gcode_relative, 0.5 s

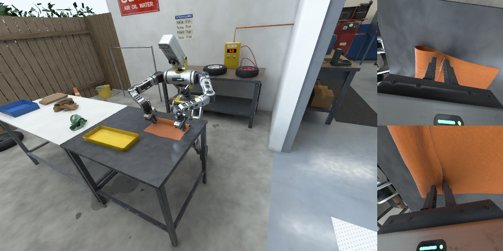R 424 -120 21, -34 6 -94, 93 -16 -34, 18. L 479 167 22, -34 5 -94, 93 -16 -34, 19. Base. Camera 1409 574 701, -78 -31 -54, -32 94 -7

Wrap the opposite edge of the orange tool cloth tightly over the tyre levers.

T1 G91 G1 X5.4 Y-1.3 Z10.7
T2 G91 G1 X6.3 Y-1.4 Z13.2 A-0.1 B-0.2 C0.0 S18.5
